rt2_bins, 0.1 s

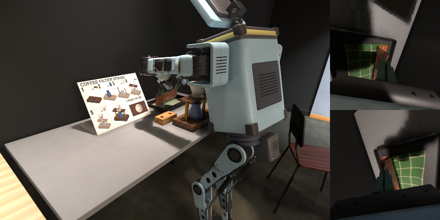R 645 -164 106, 49 11 -86, -85 -17 -50, 2. L 590 55 103, 49 11 -86, 85 18 50, 2. Base. Camera -535 931 531, 72 -60 -36, -63 -78 4

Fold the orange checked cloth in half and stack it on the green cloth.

0 120 126 120 128 128 128 248 120 126 120 128 128 128 248 128 128 128
